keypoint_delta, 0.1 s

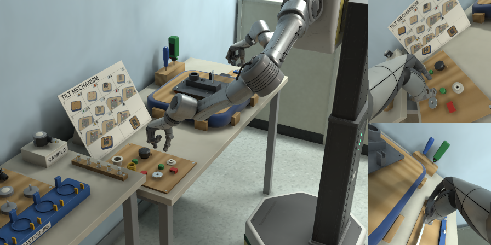R 258 1015 2486, -3 100 0, -88 -3 48, 8, tips 17 33 123, 18 68 124, 6 47 80, -11 44 71. L -95 1015 1686, 0 100 0, 88 0 -48, 15, tips 15 -29 134, 16 -72 135, 7 -47 80, -11 -43 71. Base. Camera 1116, 0 48 88, 100 0 0

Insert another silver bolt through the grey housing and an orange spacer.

R541512535506499498498499502t500501500i499500500m500500500r500500500 L500500500503500498495500502t500500500i500500500m499500500r500500500 B500500500
